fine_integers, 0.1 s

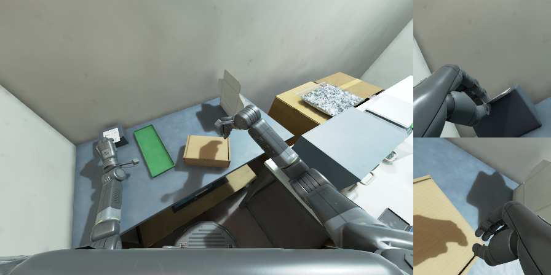R 526 -88 137, -4 6 -100, 95 30 -2, 10, tips 14 34 124, 21 59 125, 4 60 125, -13 60 122, -28 63 110. L 527 511 81, 78 44 -45, -39 -23 -89, 0, tips 15 -39 124, 20 -52 125, 4 -52 125, -13 -50 122, -27 -48 109. Base. Head 0 50. Camera 68 0 664, 64 0 -77, 0 -100 0
52628,-8823,13714,-18205,-24779,-316,1041,1449,3405,12427,2087,5943,12532,428,5950,12484,-1295,5993,12160,-2751,6261,10957,52746,51050,8079,-18188,10536,-6528,0,1531,-3878,12360,2044,-5162,12524,354,-5233,12546,-1265,-5027,12219,-2720,-4848,10917,0,0,0,0,8720

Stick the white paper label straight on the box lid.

52689,-8774,13689,-18206,-24780,-311,1055,1459,3371,12436,2085,5963,12476,430,5969,12493,-1296,5985,12162,-2752,6255,10958,52358,50821,8603,-18259,10548,-6531,0,1630,-5006,11971,2003,-4518,12281,391,-4802,12354,-1196,-4599,12073,-2710,-4843,10917,13,6,1,-3,8720
